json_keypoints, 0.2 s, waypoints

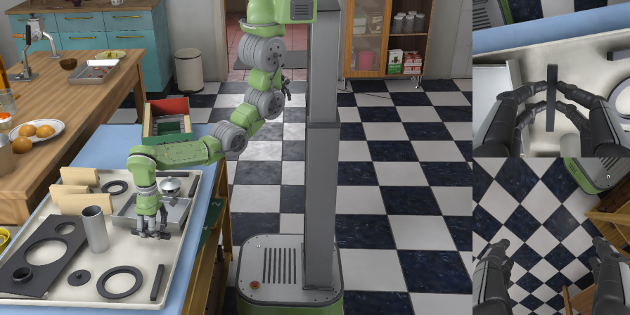R 65 -596 777, 0 0 -100, 69 72 0, 126, tips 18 -74 147, 18 74 147, -18 74 147, -18 -74 147. L 405 515 827, 0 0 -100, 19 98 0, 11, tips 18 14 144, 18 -13 144, -18 -13 144, -18 13 144. Base. Camera -5 1694 1756, 11 -87 -49, -99 -9 -5
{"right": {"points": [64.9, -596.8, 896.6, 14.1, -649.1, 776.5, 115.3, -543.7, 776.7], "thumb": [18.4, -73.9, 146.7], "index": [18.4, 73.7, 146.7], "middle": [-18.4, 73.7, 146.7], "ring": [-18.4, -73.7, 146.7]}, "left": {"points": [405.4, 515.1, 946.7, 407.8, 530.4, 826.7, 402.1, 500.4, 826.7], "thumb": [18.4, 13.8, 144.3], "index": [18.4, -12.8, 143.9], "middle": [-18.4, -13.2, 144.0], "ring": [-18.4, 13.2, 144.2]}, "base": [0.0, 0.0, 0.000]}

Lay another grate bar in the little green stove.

{"right": {"points": [64.7, -596.9, 896.6, 13.9, -649.1, 776.4, 115.0, -543.7, 776.7], "index": [18.4, 73.6, 146.7], "middle": [-18.4, 73.6, 146.7], "ring": [-18.4, -73.6, 146.7]}, "left": {"points": [411.0, 510.5, 968.3, 412.5, 520.7, 848.3, 408.9, 501.0, 848.3], "thumb": [18.4, 3.6, 139.9], "index": [18.4, 2.2, 137.2], "middle": [-18.4, 2.8, 137.0], "ring": [-18.4, -4.0, 135.8]}, "base": [-0.1, 0.2, 0.000]}
